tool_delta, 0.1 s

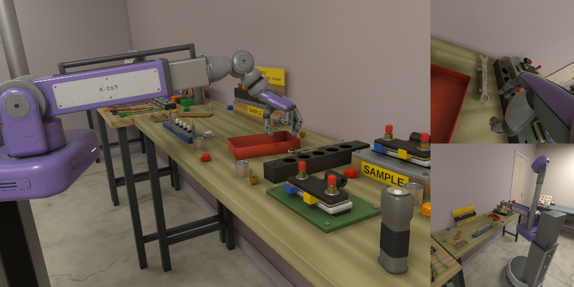R 174 292 1027, 0 100 1, 97 1 -24, 52, tips 14 14 122, 24 81 123, 6 81 123, -9 32 78, -18 32 70. Base. Camera 387, -2 29 96, 100 8 0

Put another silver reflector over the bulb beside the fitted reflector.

R465544500499499507501t500499500i500501500m500500500r500500499l500500500
